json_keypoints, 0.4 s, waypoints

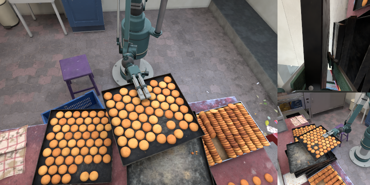R 737 545 226, 59 80 14, 8 12 -99, 28. Camera 1141 712 991, -46 -23 -86, -56 83 7
{"arm": {"points": [666.8, 449.6, 209.4, 735.3, 542.6, 249.8, 739.0, 548.2, 202.3]}}

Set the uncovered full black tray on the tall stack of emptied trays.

{"arm": {"points": [610.5, 562.7, 205.7, 673.9, 657.3, 249.1, 678.4, 663.8, 207.8]}}
